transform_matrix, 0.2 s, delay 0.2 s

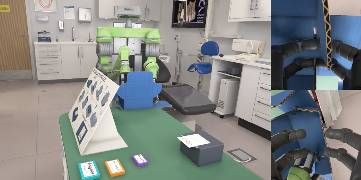R 517 -51 840, 41 2 -91, -91 7 -41, 28, tips 18 -22 131, 18 22 130, -18 22 131, -18 -21 131. L 580 97 743, 2 -1 -100, -14 99 -1, 0, tips 18 8 128, 18 -4 128, -18 -7 129, -18 7 129. Base. Camera 1882 -158 1216, -96 12 -27, 11 99 3
right matrix: -0.055 -0.909 0.413 0.517 -0.997 0.072 0.025 -0.051 -0.052 -0.410 -0.911 0.840; gripper: 0.028; thumb: 0.018 -0.022 0.131; index: 0.018 0.022 0.130; middle: -0.018 0.022 0.131; ring: -0.018 -0.021 0.131
left matrix: -0.990 -0.140 0.018 0.580 -0.140 0.990 -0.006 0.097 -0.017 -0.008 -1.000 0.743; gripper: 0.000; thumb: 0.018 0.008 0.128; index: 0.018 -0.004 0.128; middle: -0.018 -0.007 0.129; ring: -0.018 0.007 0.129
base: 0.000 0.000 0.000

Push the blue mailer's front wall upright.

right matrix: 0.139 -0.879 0.456 0.512 -0.990 -0.124 0.062 -0.047 0.002 -0.460 -0.888 0.815; ring: -0.018 -0.022 0.131
left matrix: -0.990 -0.140 0.012 0.579 -0.140 0.990 -0.005 0.097 -0.011 -0.007 -1.000 0.738; thumb: 0.018 0.005 0.127; index: 0.018 0.001 0.125; middle: -0.018 0.001 0.126; ring: -0.018 -0.001 0.126
